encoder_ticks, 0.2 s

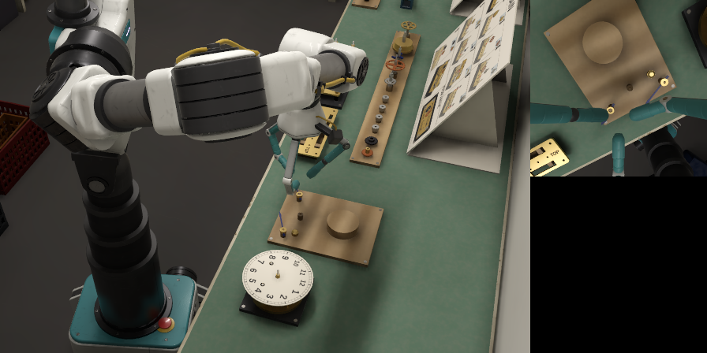R joints -46 144 50 119 -68 64 51, 406 -99 62, 0 -1 -100, -96 -27 0, 29, tips 0 -20 168, 18 11 168, -18 10 168. Torso joints 299. Camera 407 -1067 983, -5 73 -68, 100 7 0
1528,3692,2612,3406,1277,2778,2633,29,0,-20,168,18,11,168,-18,10,168,299

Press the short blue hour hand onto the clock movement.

1496,3693,2636,3404,1252,2784,2657,20,0,-15,166,12,7,165,-12,7,165,299
